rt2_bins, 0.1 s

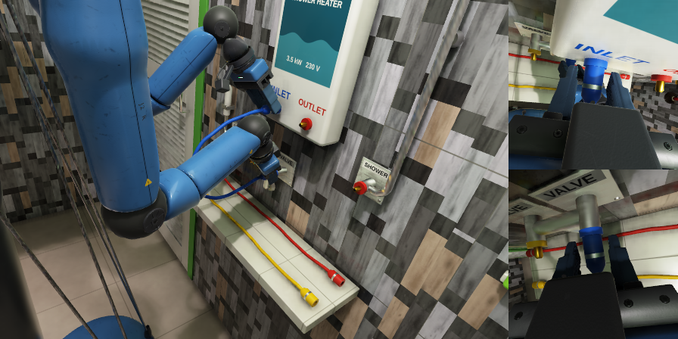R 536 -43 177, 56 27 -78, 3 -95 -31, 38. L 505 -34 377, 58 -21 -79, 2 -96 27, 38. Base. Camera -13 -624 627, 57 67 -49, 80 -58 13

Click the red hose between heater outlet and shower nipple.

0 126 125 133 128 128 126 170 127 131 133 126 127 130 167 128 128 128
